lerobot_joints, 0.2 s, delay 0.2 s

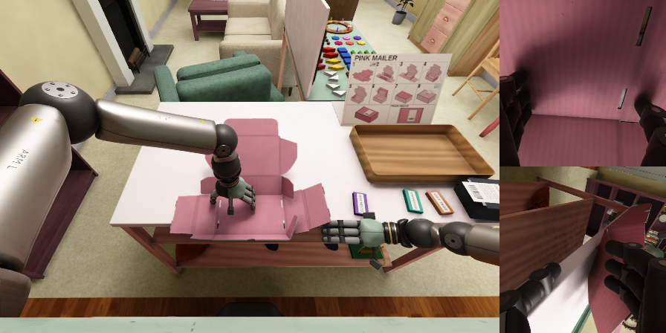R joints 51 78 -104 102 -6 37 14, 386 -252 824, 20 87 -46, -28 50 82, 49, tips 0 -34 145, 23 33 147, 0 33 147, -23 32 147. L joints 89 16 -117 96 -61 -8 79, 498 56 820, 8 -1 -100, 1 100 -1, 119, tips 0 70 145, 23 -68 146, 0 -67 147, -23 -68 147. Torso joints 764. Base. Head 0 52. Camera 126 -2 1484, 62 0 -78, 0 -100 0
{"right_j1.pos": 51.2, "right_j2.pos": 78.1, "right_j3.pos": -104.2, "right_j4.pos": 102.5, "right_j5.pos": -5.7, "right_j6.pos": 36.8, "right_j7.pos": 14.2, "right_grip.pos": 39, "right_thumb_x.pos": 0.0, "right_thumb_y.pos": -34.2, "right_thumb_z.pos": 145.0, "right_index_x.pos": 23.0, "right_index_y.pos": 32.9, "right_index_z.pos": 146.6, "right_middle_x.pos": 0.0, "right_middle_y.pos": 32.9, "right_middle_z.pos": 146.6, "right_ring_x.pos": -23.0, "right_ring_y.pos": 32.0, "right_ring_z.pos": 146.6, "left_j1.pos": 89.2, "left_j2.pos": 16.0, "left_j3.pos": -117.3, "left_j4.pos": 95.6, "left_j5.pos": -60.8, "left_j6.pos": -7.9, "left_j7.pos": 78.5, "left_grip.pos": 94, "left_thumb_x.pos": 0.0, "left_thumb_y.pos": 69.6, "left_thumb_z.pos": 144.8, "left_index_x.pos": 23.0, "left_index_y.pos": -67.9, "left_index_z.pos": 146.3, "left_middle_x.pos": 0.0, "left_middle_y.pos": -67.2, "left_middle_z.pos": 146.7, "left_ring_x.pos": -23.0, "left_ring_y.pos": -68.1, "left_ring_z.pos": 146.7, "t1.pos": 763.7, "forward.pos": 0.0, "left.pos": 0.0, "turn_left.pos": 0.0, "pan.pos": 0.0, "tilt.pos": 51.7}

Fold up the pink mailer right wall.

{"right_j1.pos": 61.5, "right_j2.pos": 72.7, "right_j3.pos": -105.0, "right_j4.pos": 101.2, "right_j5.pos": -18.7, "right_j6.pos": 43.8, "right_j7.pos": 13.4, "right_grip.pos": 39, "right_thumb_x.pos": 0.0, "right_thumb_y.pos": -33.9, "right_thumb_z.pos": 145.2, "right_index_x.pos": 23.0, "right_index_y.pos": 32.7, "right_index_z.pos": 146.7, "right_middle_x.pos": 0.0, "right_middle_y.pos": 32.7, "right_middle_z.pos": 146.7, "right_ring_x.pos": -23.0, "right_ring_y.pos": 34.0, "right_ring_z.pos": 146.5, "left_j1.pos": 88.0, "left_j2.pos": 15.3, "left_j3.pos": -118.3, "left_j4.pos": 94.8, "left_j5.pos": -60.1, "left_j6.pos": -9.5, "left_j7.pos": 78.5, "left_grip.pos": 83, "left_thumb_x.pos": 0.0, "left_thumb_y.pos": 58.0, "left_thumb_z.pos": 147.8, "left_index_x.pos": 23.0, "left_index_y.pos": -54.5, "left_index_z.pos": 149.6, "left_middle_x.pos": 0.0, "left_middle_y.pos": -67.5, "left_middle_z.pos": 146.7, "left_ring_x.pos": -23.0, "left_ring_y.pos": -67.5, "left_ring_z.pos": 146.7, "t1.pos": 763.6, "forward.pos": -0.1, "left.pos": 0.0, "turn_left.pos": 0.0, "pan.pos": -0.1, "tilt.pos": 51.7}
